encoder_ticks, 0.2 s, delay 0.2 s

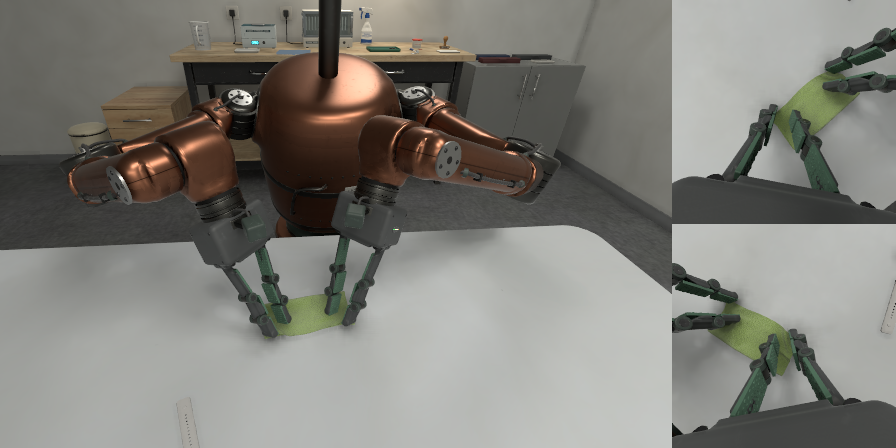R joints 88 59 -42 87 -94 88 -7, 745 -132 776, 23 30 -92, 79 -62 0, 20. L joints 97 42 -48 86 -104 88 16, 730 -23 775, 29 -28 -92, -70 -71 0, 27. Torso joints 101. Camera 1139 -77 1201, -84 9 -54, 9 100 1
3044,2720,1569,3037,979,3044,1963,20,3149,2531,1498,3029,863,3049,2227,27,101

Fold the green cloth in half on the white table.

3053,2722,1572,3034,984,3052,1963,20,3156,2531,1500,3025,868,3055,2226,27,100
